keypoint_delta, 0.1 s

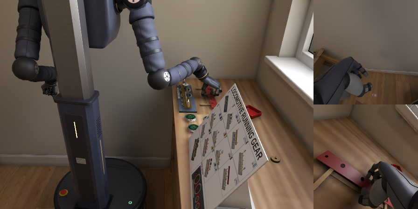R 300 652 1258, 0 100 0, 100 0 1, 17, tips 17 24 107, 17 68 108, 6 44 68, -10 41 61, -22 41 55. L -590 712 1341, 0 100 0, 59 0 -81, 10, tips 15 -29 124, 15 -64 126, 6 -44 74, -10 -40 66, -22 -39 59. Base. Camera 1418, 0 49 87, 100 -1 0

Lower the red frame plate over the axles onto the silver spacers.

R500489500516500500485500500t500502499i501495498m500500500l500500500 L500500500t500500500i500500499m500500499r500500500l500500500 B500500500
